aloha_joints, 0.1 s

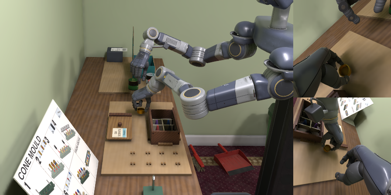R joints 54 68 -57 74 87 -89 -48, 541 -289 147, 0 1 -100, 50 87 0, 15, tips 15 25 125, 15 68 126, 6 44 74, -10 40 66, -22 39 59. L joints -6 72 -85 65 43 -62 65, 543 -168 46, -4 -13 -99, -95 30 0, 19, tips 15 -23 124, 15 -71 126, 6 -44 69, -10 -40 61, -21 -39 55. Torso joints 510. Base. Camera 602 1225 755, -5 -91 -42, -100 4 4
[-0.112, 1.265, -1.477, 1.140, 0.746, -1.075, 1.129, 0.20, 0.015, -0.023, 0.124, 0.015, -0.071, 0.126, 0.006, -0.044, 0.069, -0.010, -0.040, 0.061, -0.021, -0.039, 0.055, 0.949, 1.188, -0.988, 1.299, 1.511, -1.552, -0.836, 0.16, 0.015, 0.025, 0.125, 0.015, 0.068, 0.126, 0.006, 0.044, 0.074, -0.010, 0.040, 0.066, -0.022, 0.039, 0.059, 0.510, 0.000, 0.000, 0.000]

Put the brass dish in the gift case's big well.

[-0.111, 1.274, -1.469, 1.146, 0.754, -1.089, 1.123, 0.05, 0.015, -0.030, 0.123, 0.015, -0.063, 0.124, 0.006, -0.044, 0.066, -0.010, -0.040, 0.058, -0.021, -0.039, 0.053, 0.949, 1.188, -0.988, 1.299, 1.511, -1.552, -0.836, 0.16, 0.015, 0.025, 0.125, 0.015, 0.068, 0.126, 0.006, 0.044, 0.074, -0.010, 0.040, 0.066, -0.021, 0.039, 0.060, 0.510, 0.000, 0.000, 0.000]
